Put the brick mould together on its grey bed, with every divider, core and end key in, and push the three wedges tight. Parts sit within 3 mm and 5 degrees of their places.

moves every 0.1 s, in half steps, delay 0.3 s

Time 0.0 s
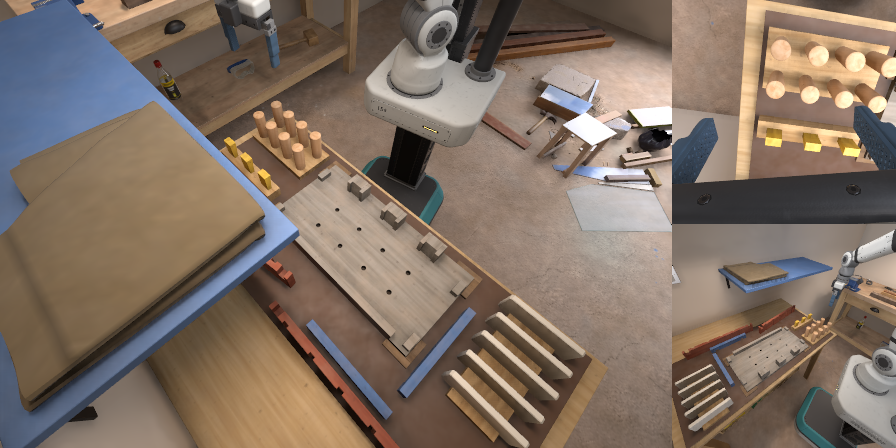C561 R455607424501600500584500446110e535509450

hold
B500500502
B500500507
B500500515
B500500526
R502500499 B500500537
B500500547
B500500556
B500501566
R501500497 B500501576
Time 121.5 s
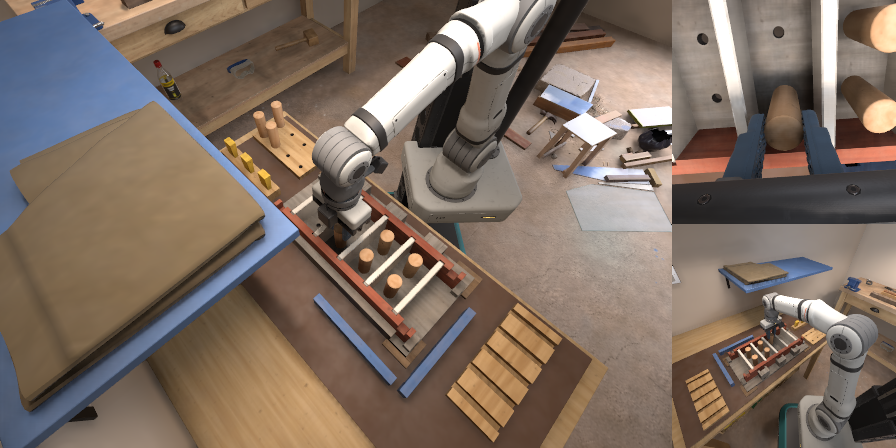C561 R503647331500600501569500428028e573567389

R500512500
R500510500502500499500
R500506500
hold
hold
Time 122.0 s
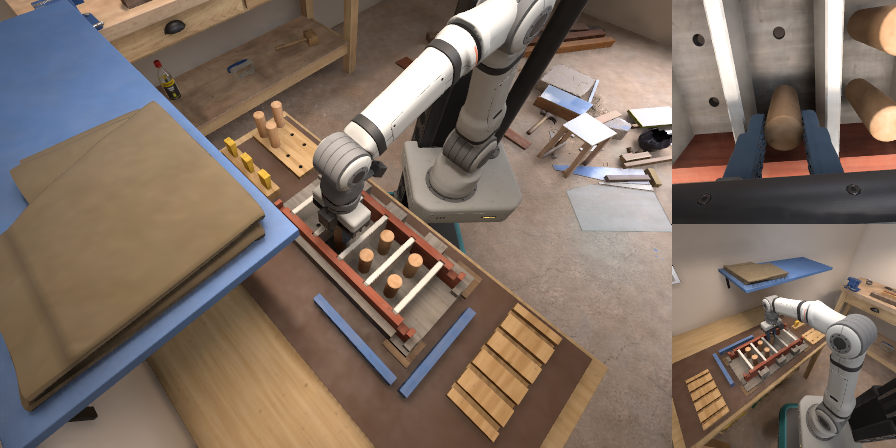C561 R503650331500600500569500428028e573567389

R500500500
hold
hold
hold
R500500500500500500513
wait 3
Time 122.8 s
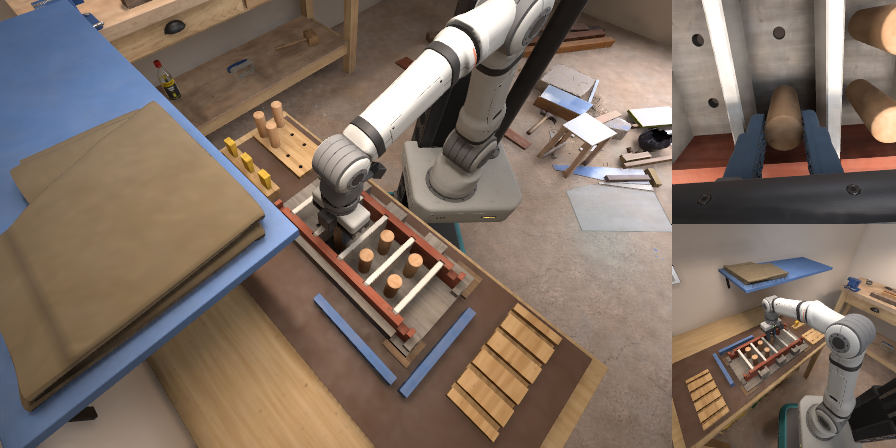C561 R503651331500600501569500428028e572567388

R500494500
R500476500
R497456507
R485450528
R470456554
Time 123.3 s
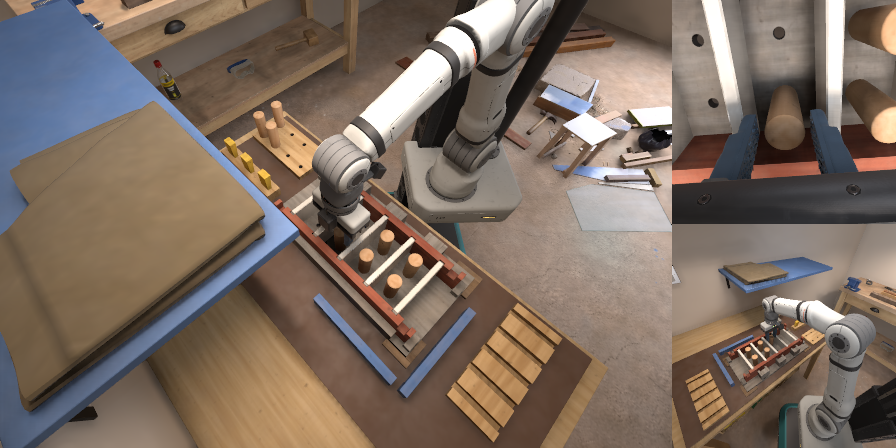C561 R503651331500600501569500428041e572567388

R456470577
R448482591
R444492599
R442494600
R444498599501500502500
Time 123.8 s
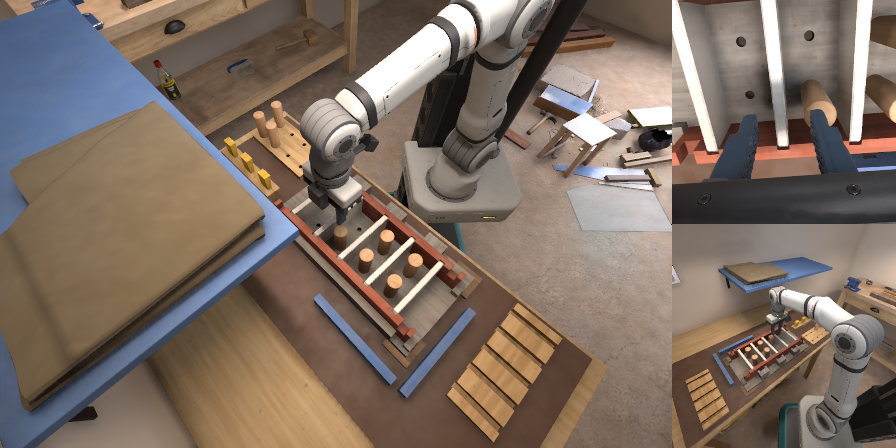C561 R498640341501600501569500428041e573566392

R443500597
R444502599
R442502600
R442504600
R443504597
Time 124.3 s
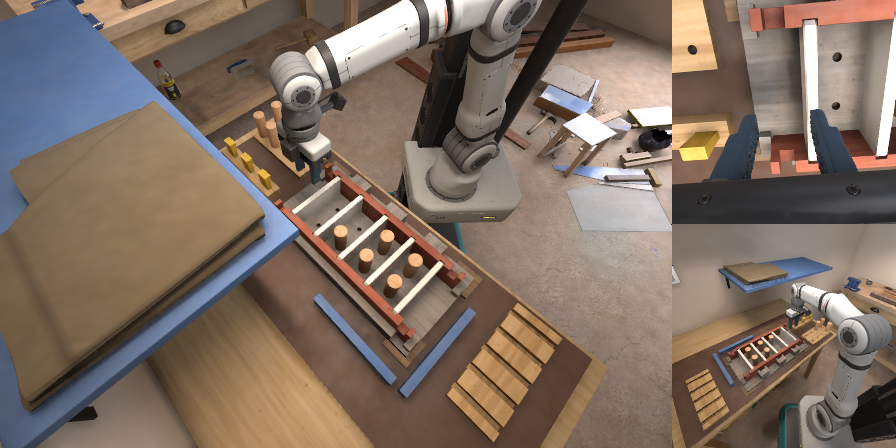C561 R484639366500600500569500428041e570567398

R443508597
R444510596
R446514595
R450518586501502502500
R461526567
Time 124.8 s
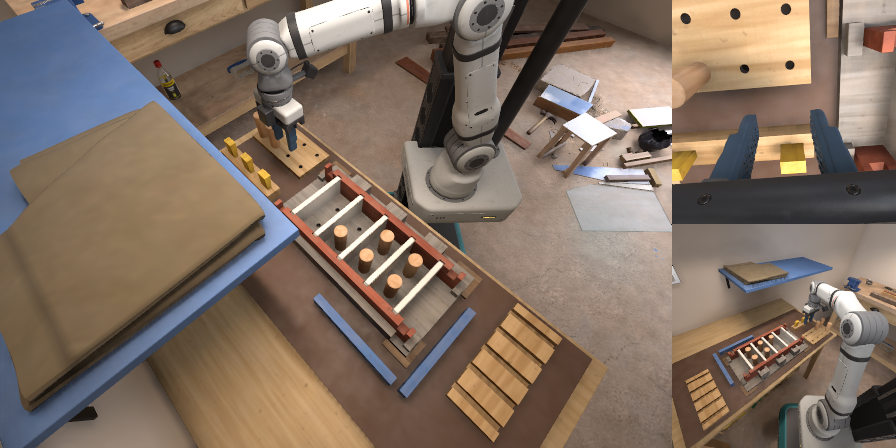C561 R470640391501600500569500428041e561569403

R475534544
R488538519
R496532505
R500518500
R502506499
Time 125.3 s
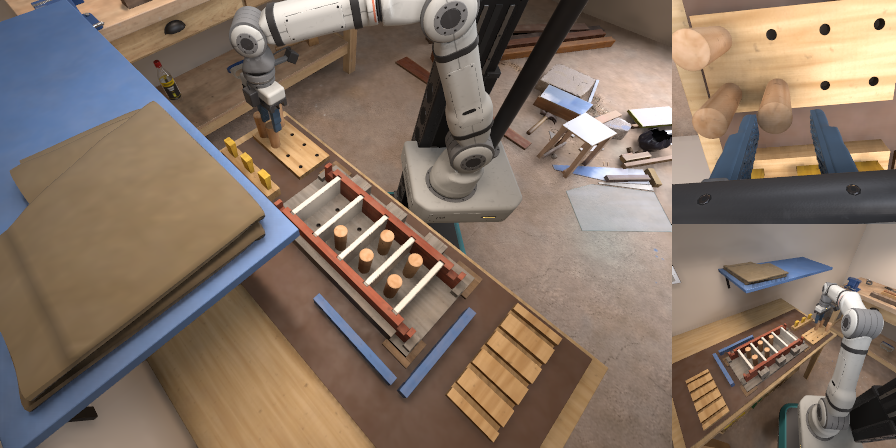C561 R459646410500600500568500427041e551573408

hold
hold
R500500500500500500460
hold
hold
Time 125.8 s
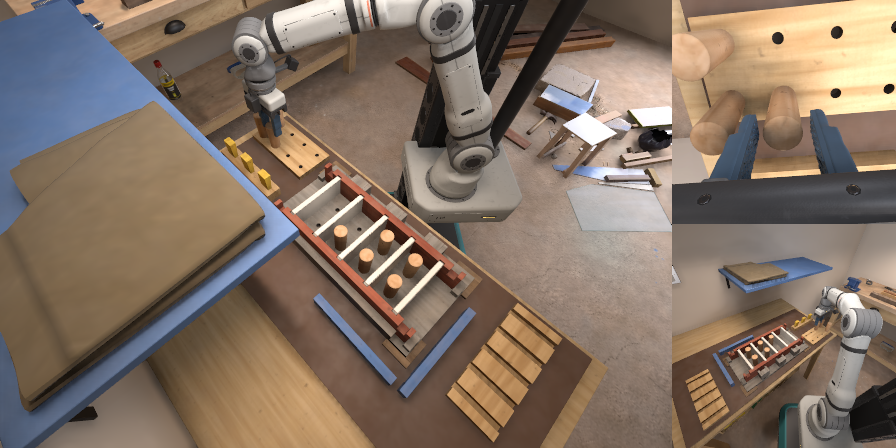C561 R458650411500600500568500427041e550574408

hold
hold
hold
R500494500
R501474497
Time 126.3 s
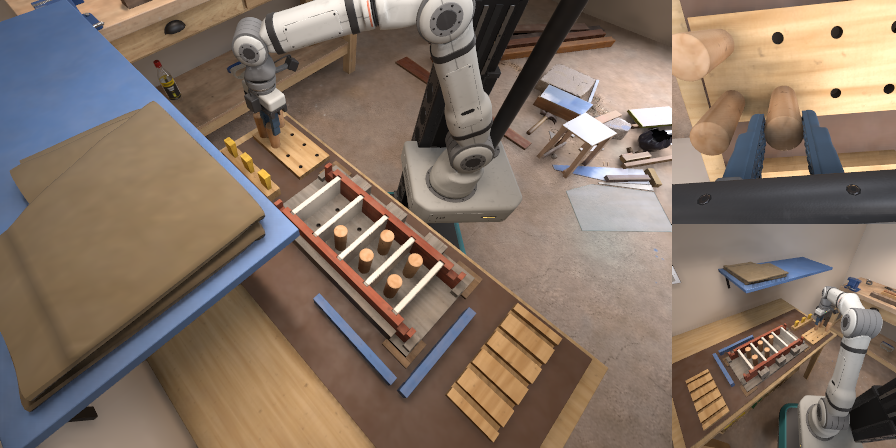C561 R458650411500600500568500427028e550574408

R508452490
R526444470
R545446448
R560450430
R566454421499500498500
R570460416
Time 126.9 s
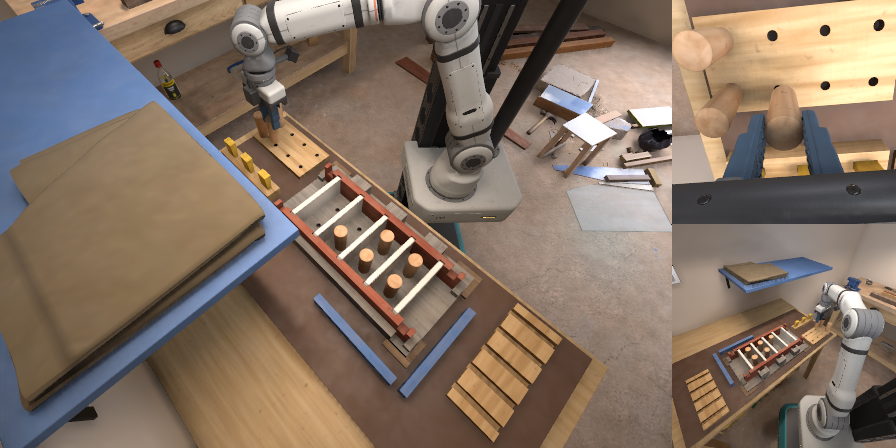C561 R460643408500600500568501427028e553572407

R572462415
R572466415499498498500
R572472415
R574478414
R574480411
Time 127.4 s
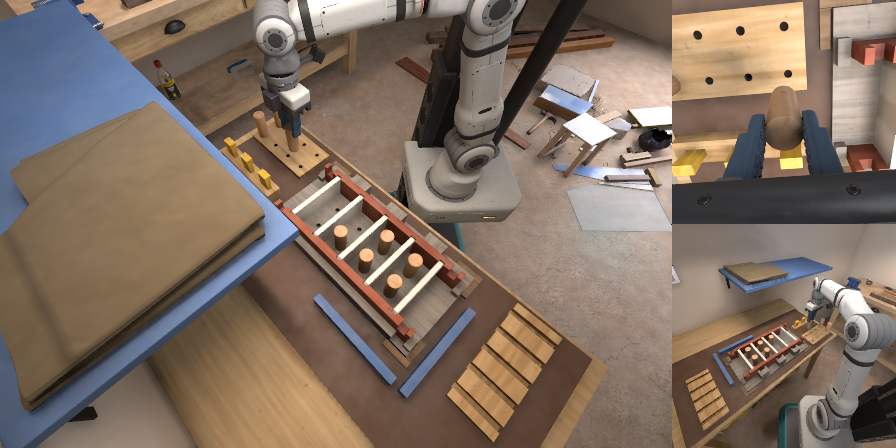C561 R477631389500600501568501427028e569567403

R574488411
R573496412
R574510414
R572522415496500498500
R565542422
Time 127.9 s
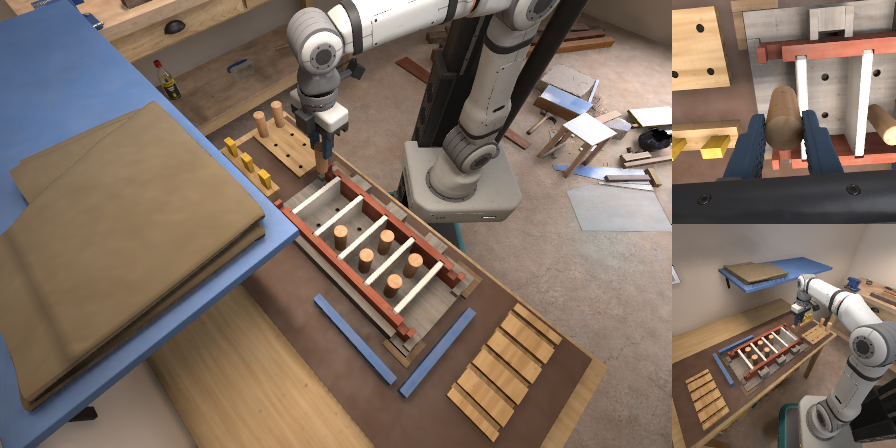C561 R495626366500600501569501428028e581564401

R553556434
R537566453
R523564472
R509554488
R504540495
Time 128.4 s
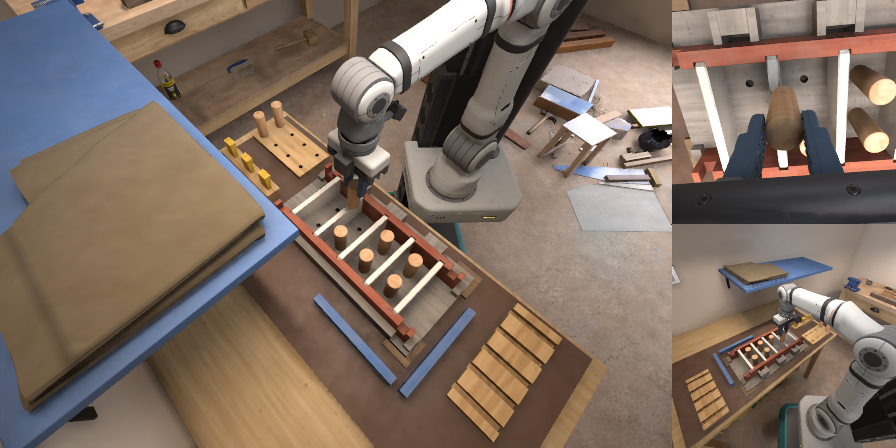C561 R512633346501600500569500428028e586563401

R502522499
hold
hold
hold
R500500500
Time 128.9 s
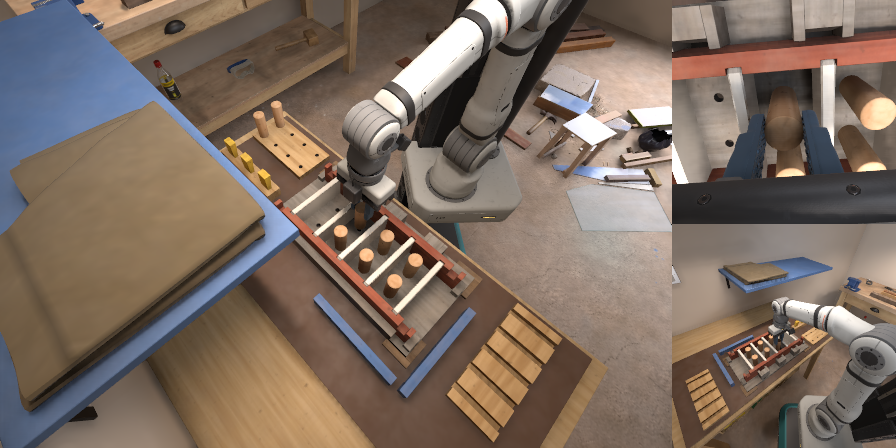C561 R515645343501600500569499428028e585564399

R499502498
R499506498
R500510500
R501512502
R500512500
R498510501
R500510500
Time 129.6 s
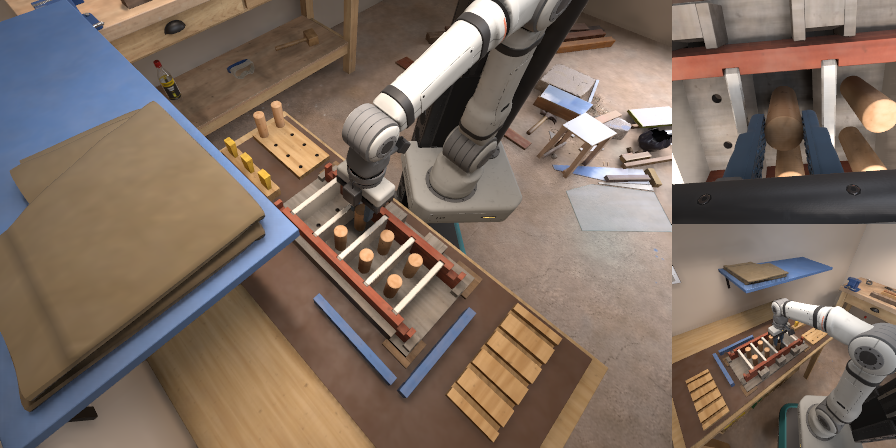C561 R515647342501600500569499428028e585564399

R500512500
R500512500
hold
hold
R500500500500500500513
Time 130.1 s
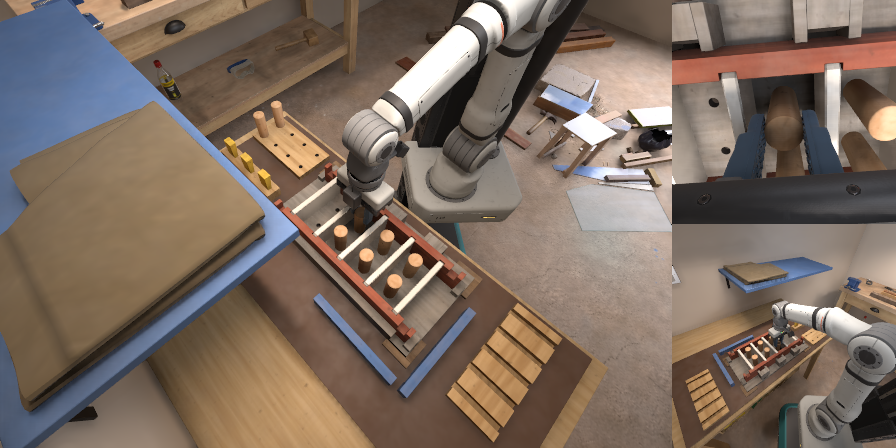C561 R515650342501600499569499428028e584564399

hold
hold
hold
hold
R500486500
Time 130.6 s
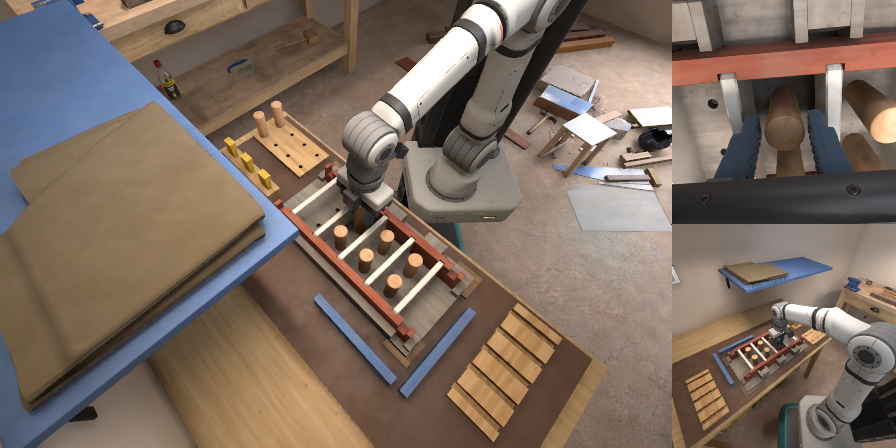C561 R515650342501600499569499428041e584564398

R500462500
R489450516
R473452543
R455466568
R445478586
R441488594
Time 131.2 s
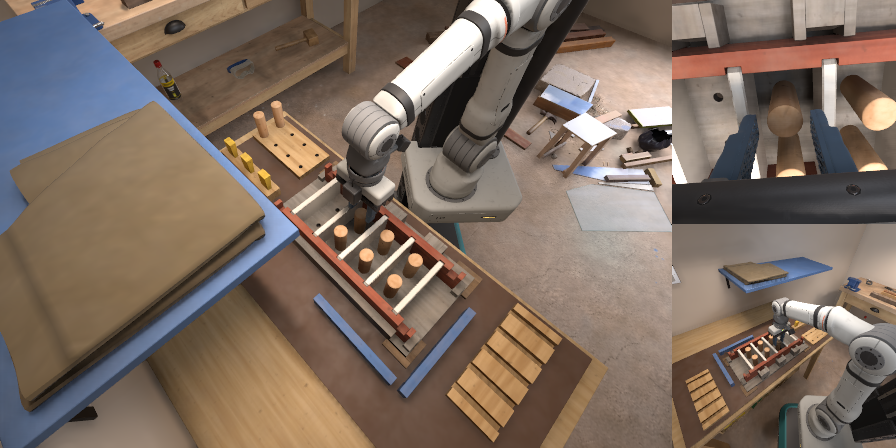C561 R515644343501600499569499428041e585564400

R438492597503500501500
R438496597
R435498597
R437498599501500502500
R438500597
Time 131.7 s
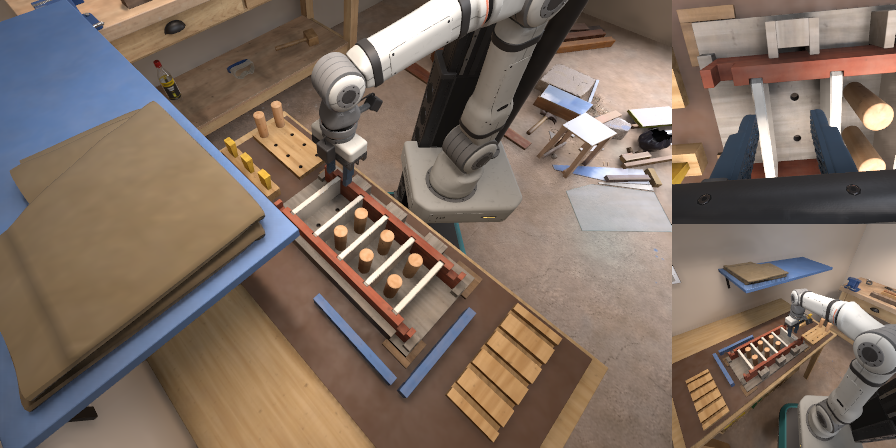C561 R501639364501600499569498428041e584564402

R438502597
R437504596
R435504597
R438506597504500502500
R438508597
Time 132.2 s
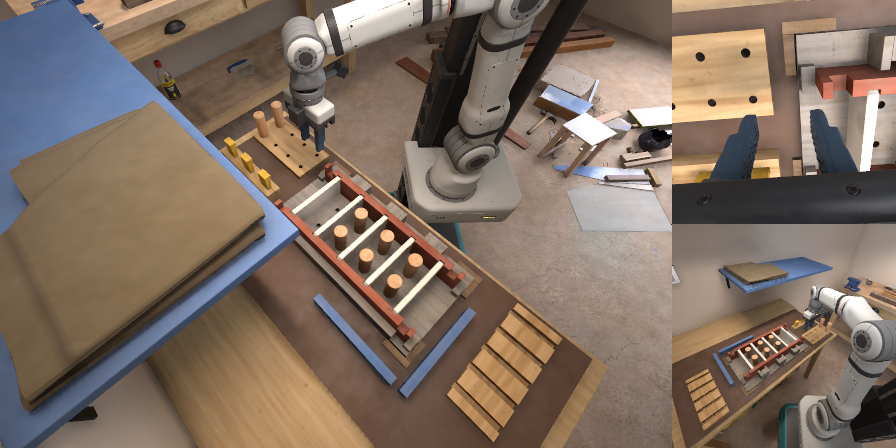C561 R486638389501600499569499428041e576565404

R437508596
R436510594
R441514591
R452522575
R464532556
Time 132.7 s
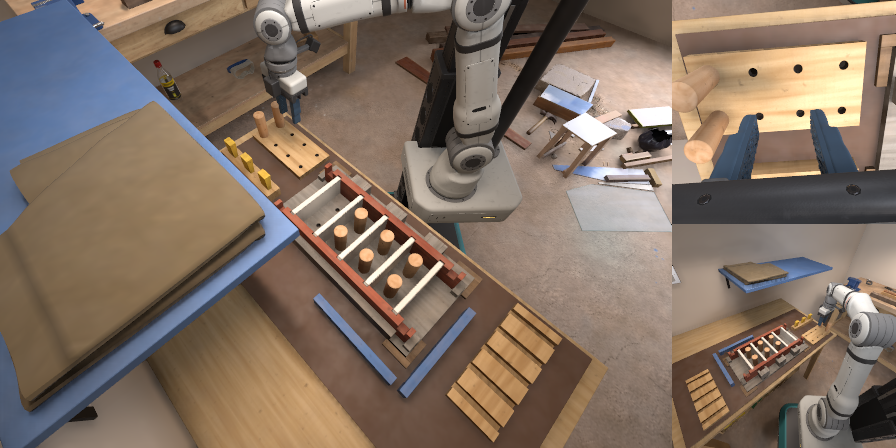C561 R470640414500600500569500428041e562568409

R480538532
R491536512
R498526501
hold
hold
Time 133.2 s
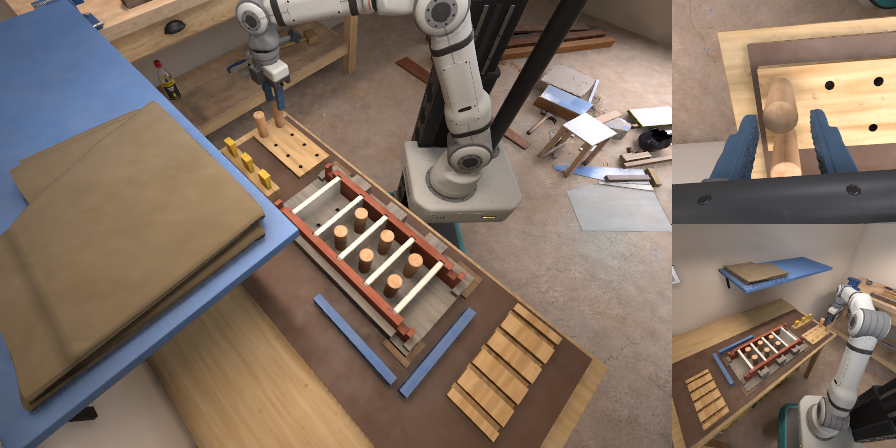C561 R459646431501600500569500428041e550574415

hold
R500500500500500500460
hold
hold
hold
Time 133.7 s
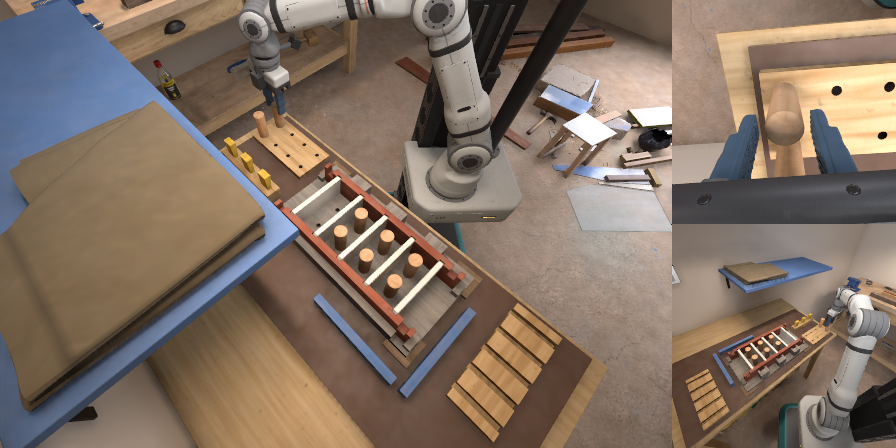C561 R459649431500600500569500428041e550574415

hold
hold
R500494500
R502474496
R506452487
R515442460
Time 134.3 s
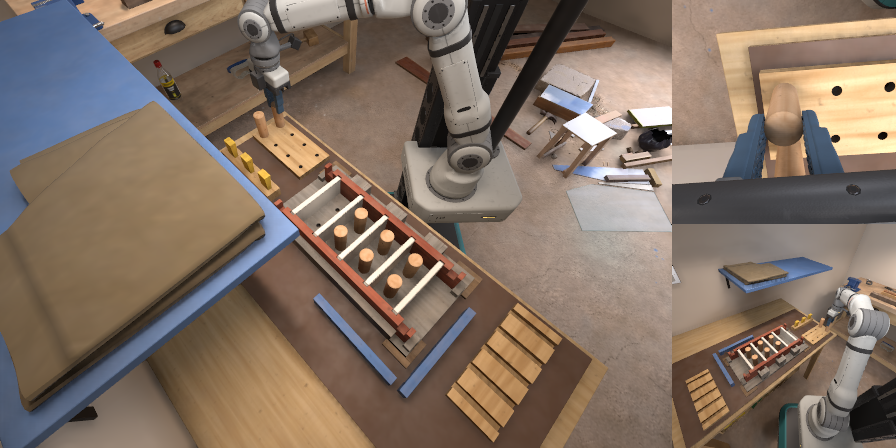C561 R459650431500600500569500428028e549574415

R524446433
R531452410
R536456400
R539460396
R540464395
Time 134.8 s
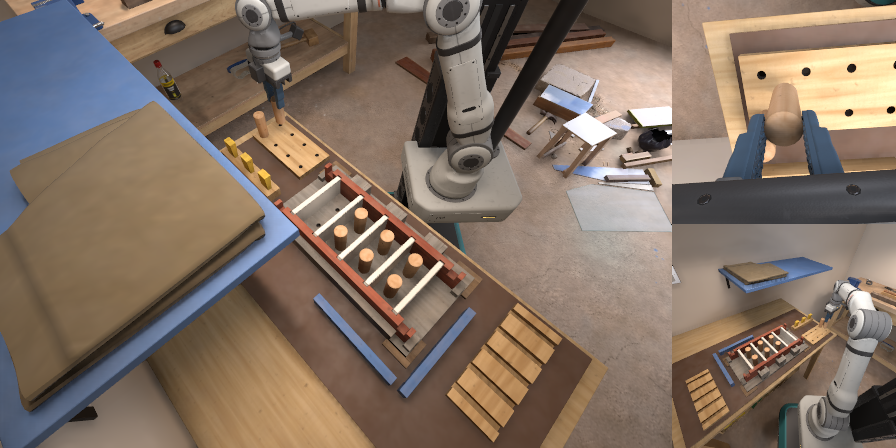C561 R463638421500600501569501428028e554572412

R538468394
R537472392497502499500
R538478391
R540482390
R540490390
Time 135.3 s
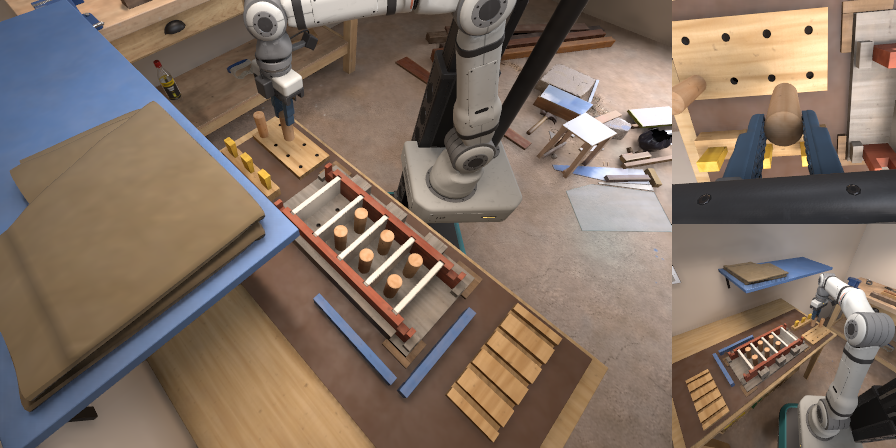C561 R471629397500600501569501428028e564568405

R540496390
R540508390
R538522391
R533542402
R529556418
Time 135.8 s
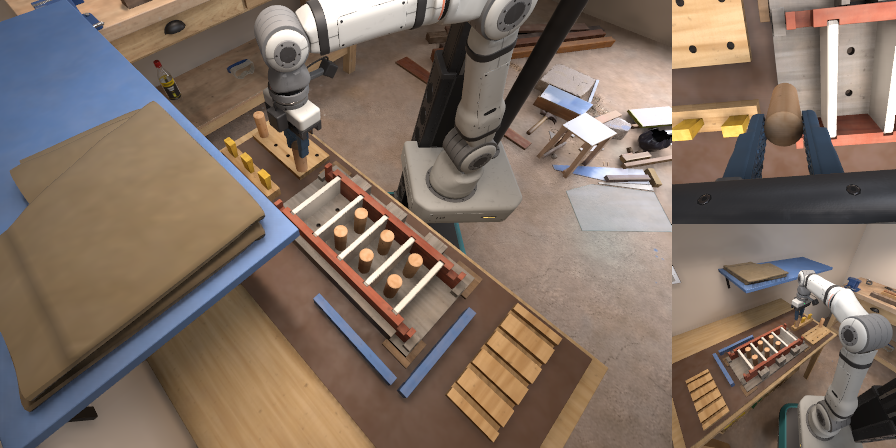C561 R482626367500600501568501427028e569567399

R519566443498500497500
R511566465
R504556483
R503540493498500501500
R502520499
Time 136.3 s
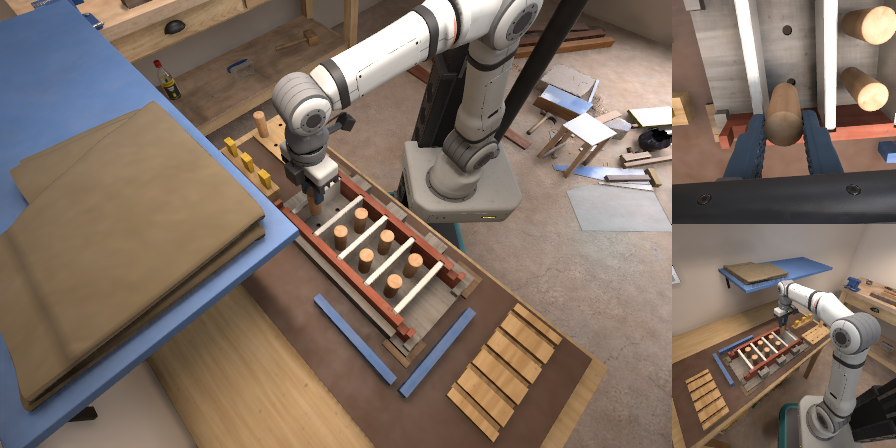C561 R489638346501600500568500427028e569567392

hold
hold
hold
R499500503501500502500
R502502503504498502500
R504506502
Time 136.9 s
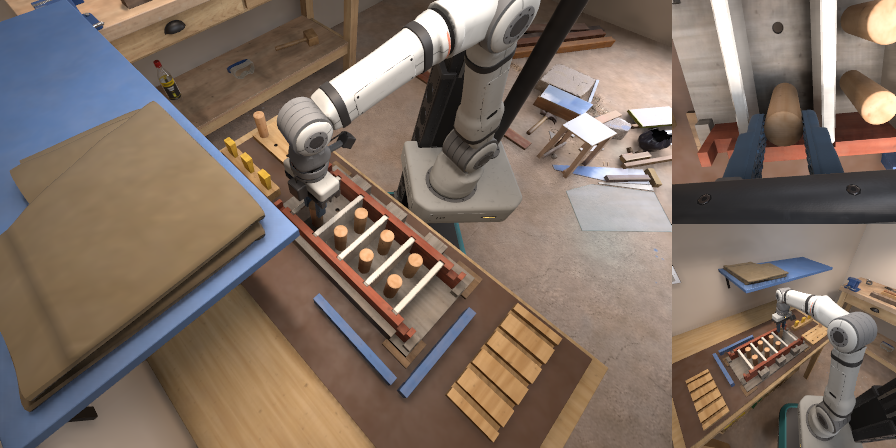C561 R490645345501600500568499427028e568568391

R502510499
R500510500
R500512500
R500512500
R498512501
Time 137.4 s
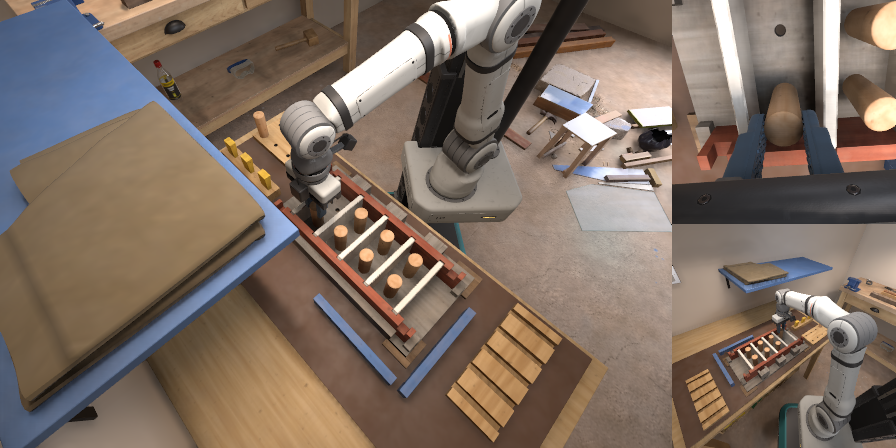C561 R490647345500600501569501428028e568568391

R500512500
R500510500
hold
hold
R500500500
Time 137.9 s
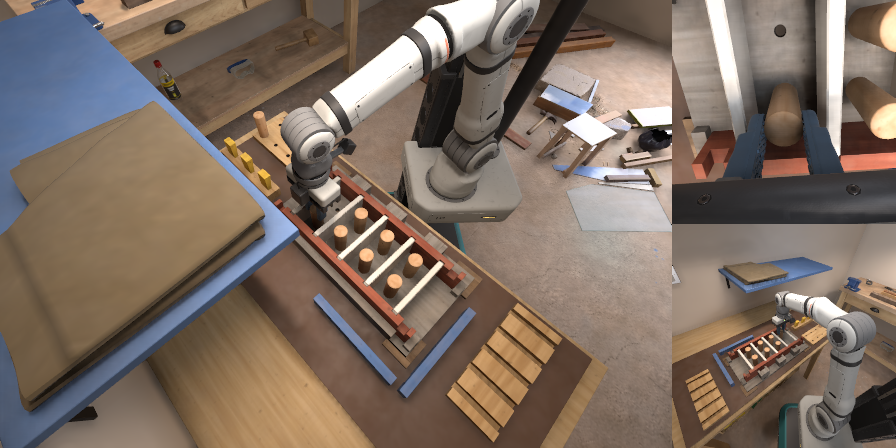C561 R490650345500600501569501428028e567568391

hold
hold
hold
R500500500500500500513
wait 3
R500492500
R500472500
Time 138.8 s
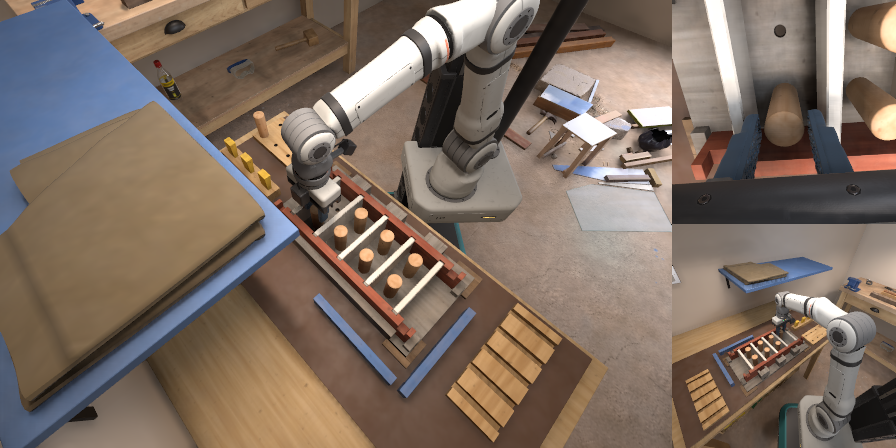C561 R490650345500600501569501428037e567568391

R495454510
R479452539
R462462568
R448476591
R445486600
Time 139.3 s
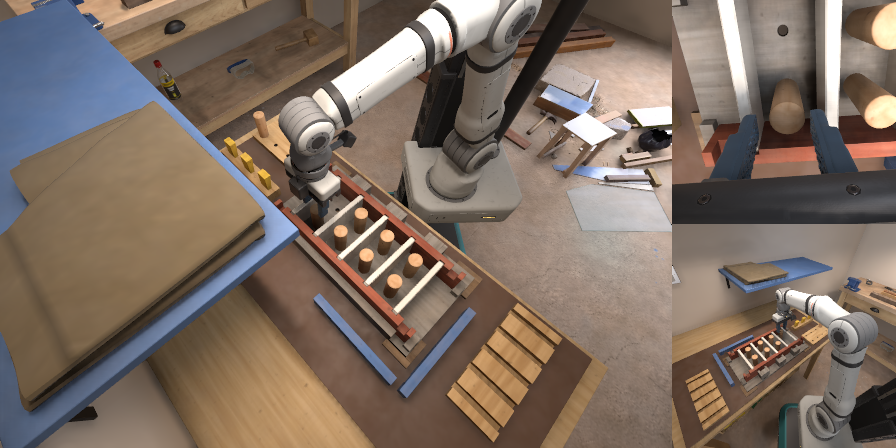C561 R490645346500600501569501428041e568568391

R442494604
R442496604
R442498604
R442500604
R442502604
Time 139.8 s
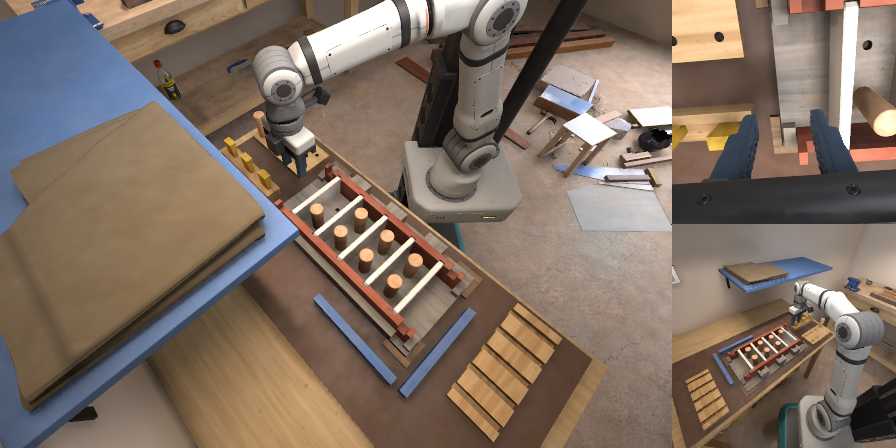C561 R476639370500600501569500428041e565568397

R442504604
R441506605
R442510604
R445514600
R450518590
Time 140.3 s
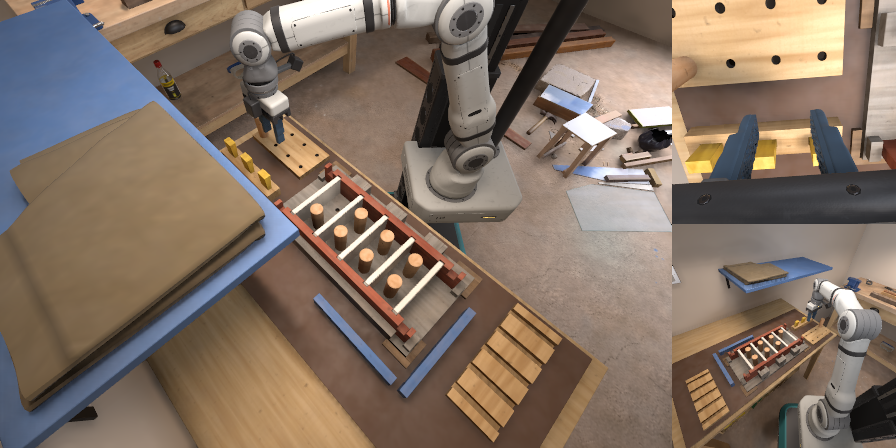C561 R463639394500600500569500428041e555571403

R460528572501502502500
R473536547
R486538523
R496532505
R500518500
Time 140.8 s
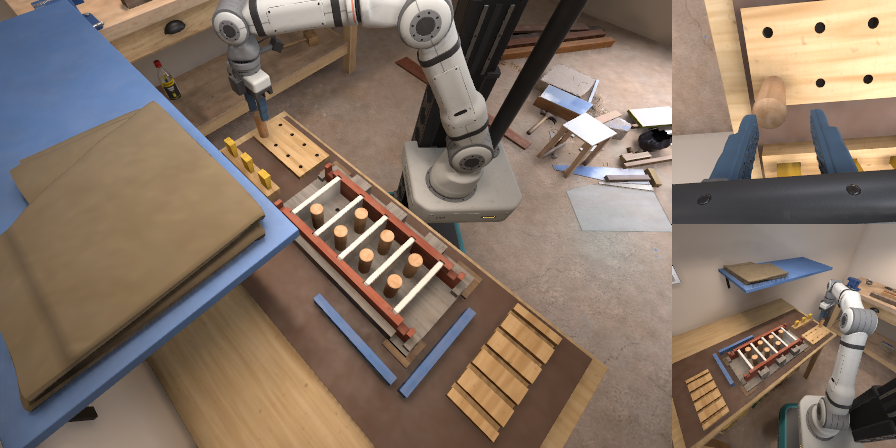C561 R450644419500600500569500427041e543578411

R502506499
hold
hold
R500500500500500500460
hold
hold
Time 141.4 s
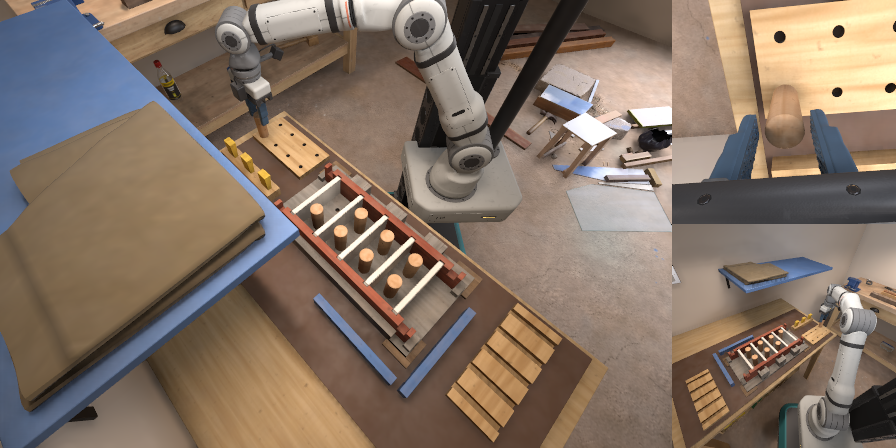C561 R449650421500600501568501427041e541579412

hold
hold
hold
R500492500
R501472497
R508452490
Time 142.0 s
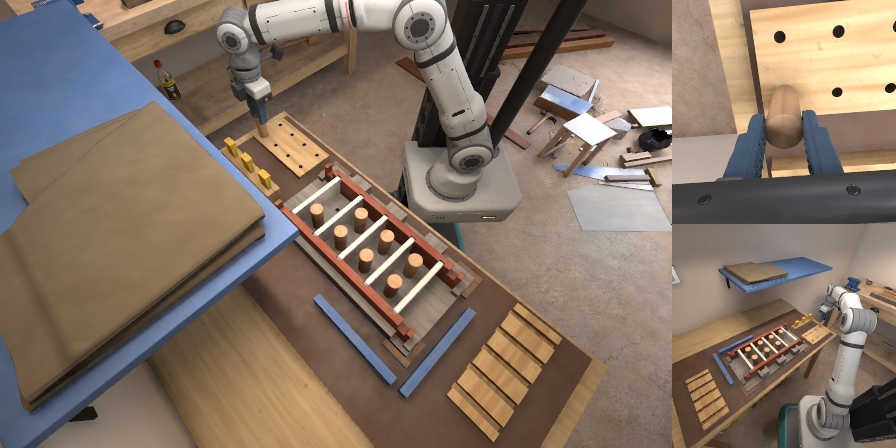C561 R449650421500600501568501427028e541579412

R526444470
R544446449
R556450432499500498500
R564454425
R566460421
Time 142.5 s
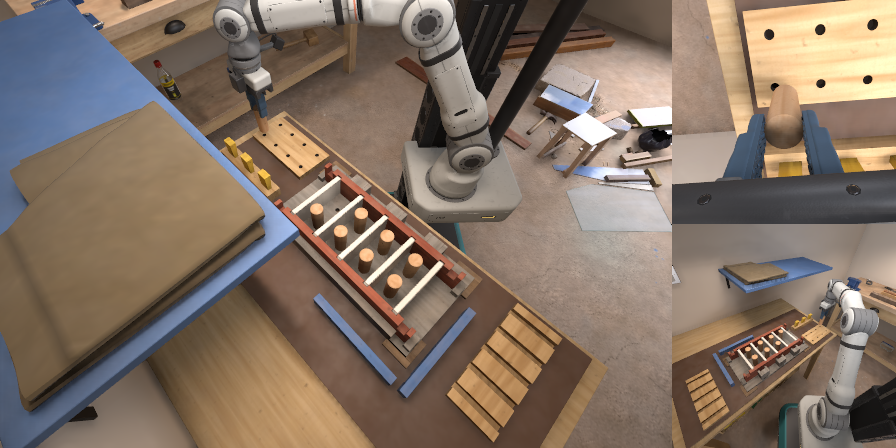C561 R452641417499600501568501427028e544577411

R568464420
R570468419
R570472416499498498500
R570476416
R570482416
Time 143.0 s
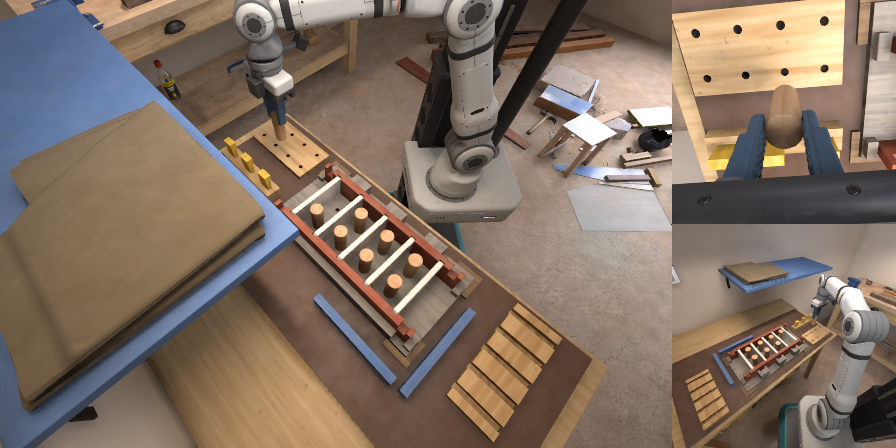C561 R468630398500600501568501427028e559570405

R570488416497500499500
R569498414
R569512414
R567526418
R560544430499500498500
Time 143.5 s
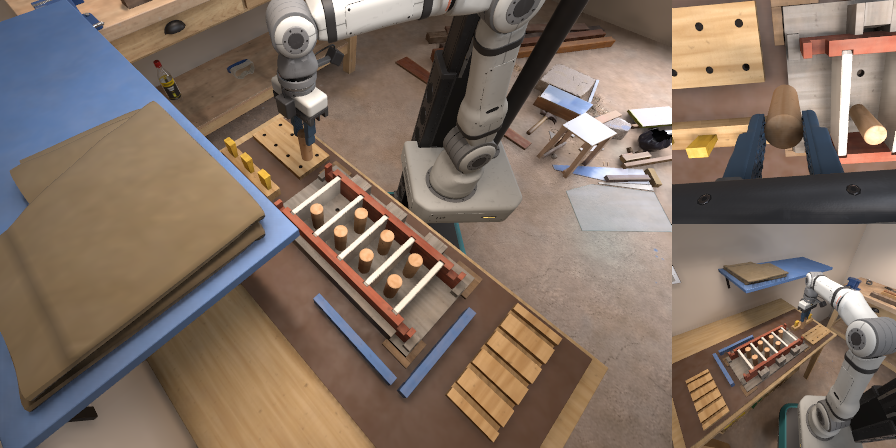C561 R486626376500600500569500428028e574565402

R545558444
R531566462
R517562478
R508550490
R502534496
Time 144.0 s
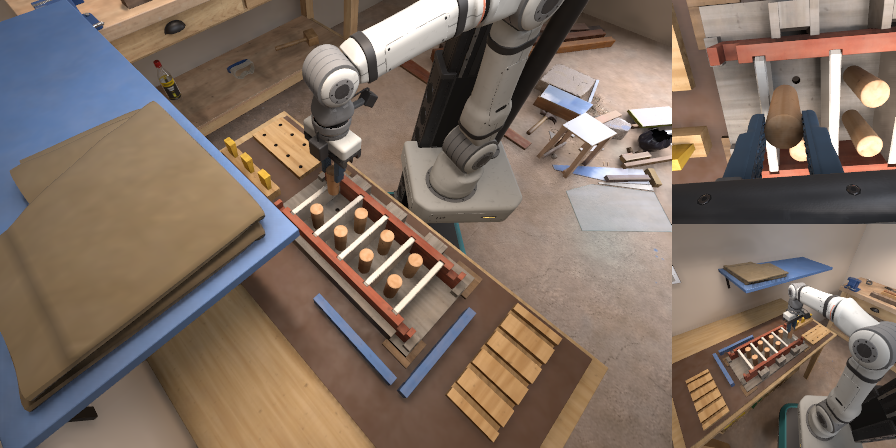C561 R499634359500600500569500428028e582564401

R500516500
R500506500
hold
hold
hold
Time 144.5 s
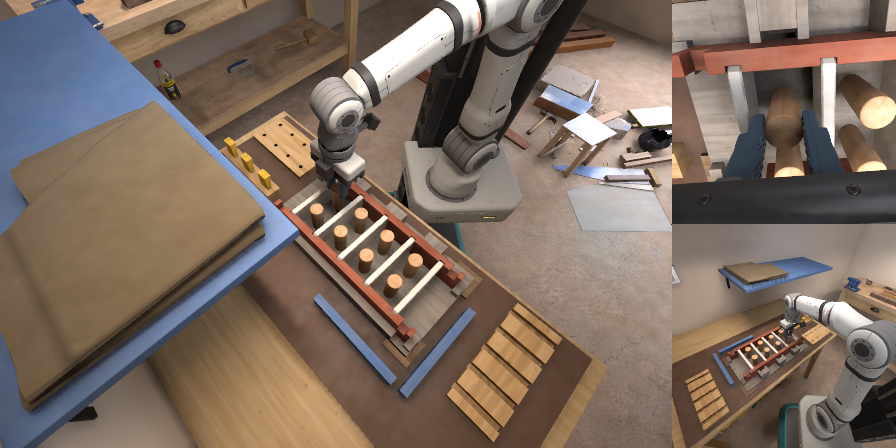C561 R502645356501600500569499428028e581564400

R500500500
R500504500501500502500
R500508500
R501510502
R501512502
R500512500
R500512500
R500512500
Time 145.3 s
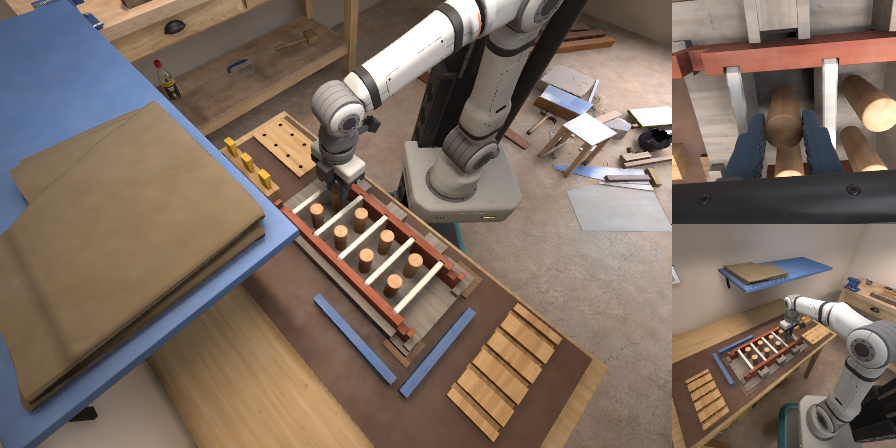C561 R502647356500600500569500428028e581564399

R500512500
R500508500
R500504500
hold
hold
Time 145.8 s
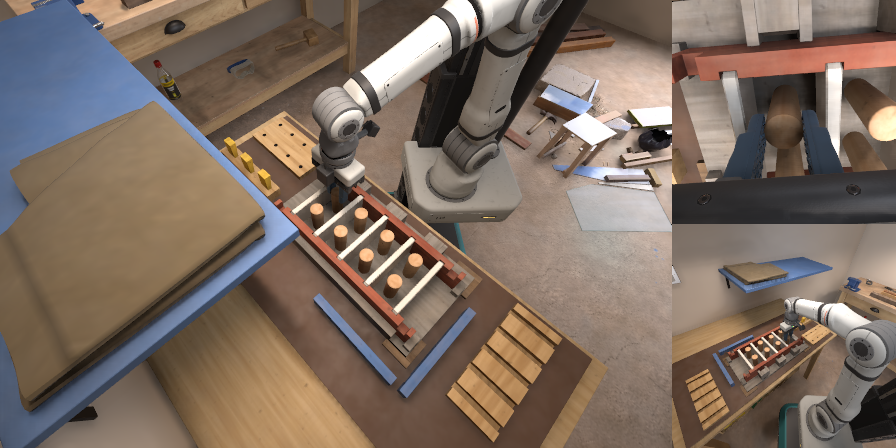C561 R502649356500600500569500428028e580564399

R500500500
hold
hold
hold
R500500500500500500513
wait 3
R500492500
R500472500
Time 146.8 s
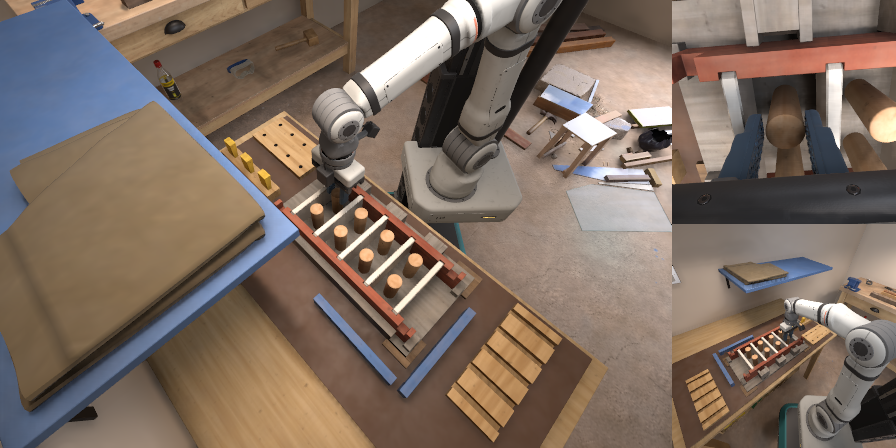C561 R502650356500600500569500428037e580564399

R506454491
R526448470
R547458447
R562470429
R569482417
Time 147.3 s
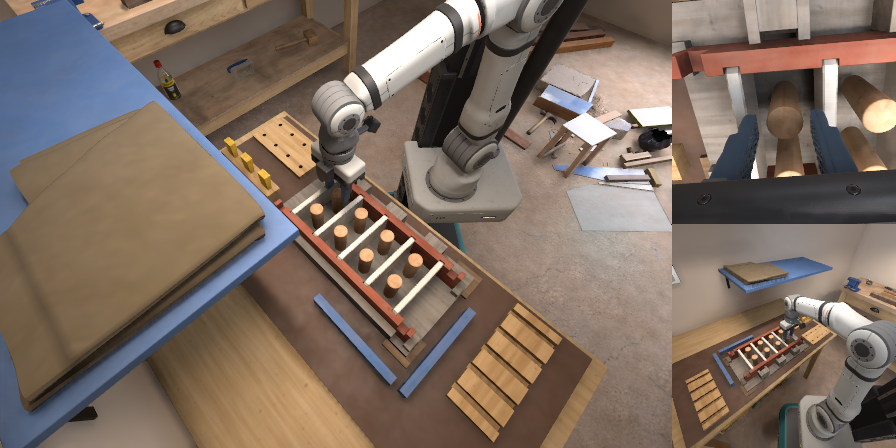C561 R502645356500600500569500428041e581564400

R573490412
R573494412
R573498412
R573504412
R574508411
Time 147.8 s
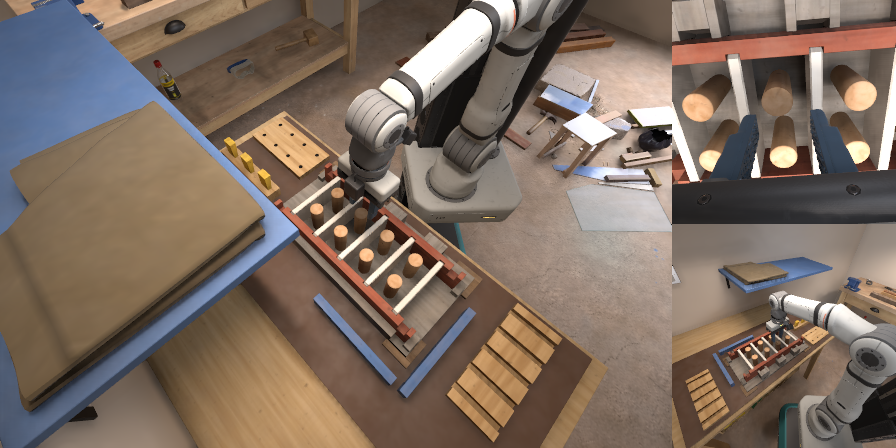C561 R515638340499600501569501428041e586564399

R573510412496500498500
R573514412
R572520415
R571526413
R570532416
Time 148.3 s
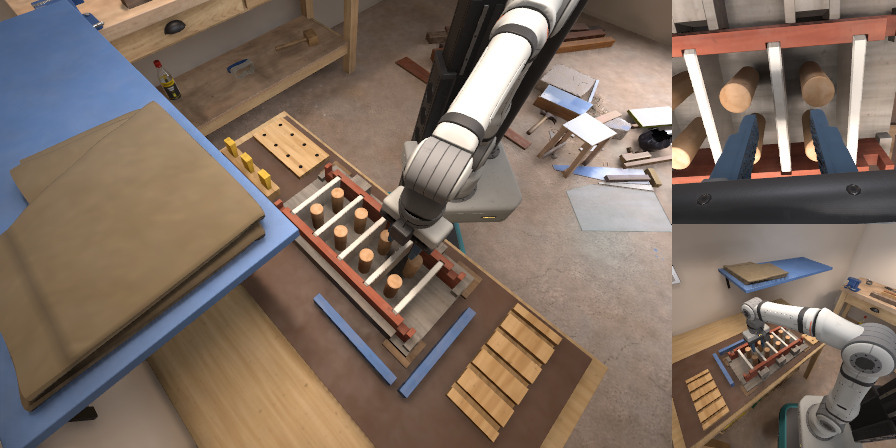C561 R535639316499600501569501428041e586564393

R566538421
R560542430
R548542442
R535540454
R525534468
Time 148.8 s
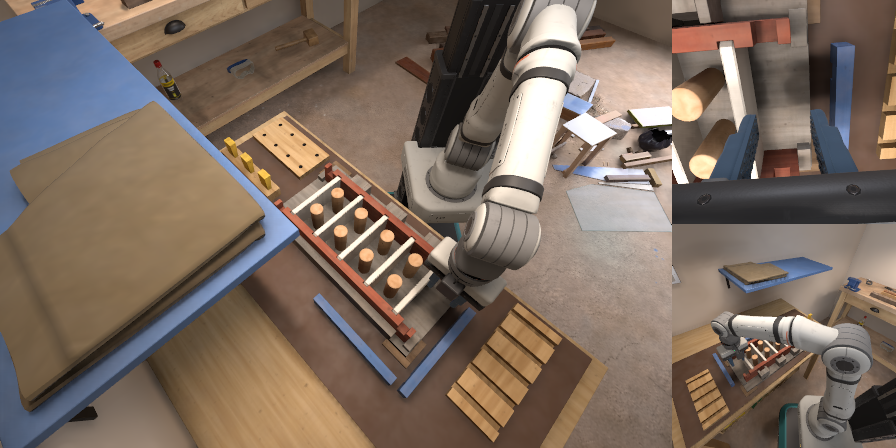C561 R551644297500600500569500428041e585567380

R516524481
hold
R502502499
hold
hold
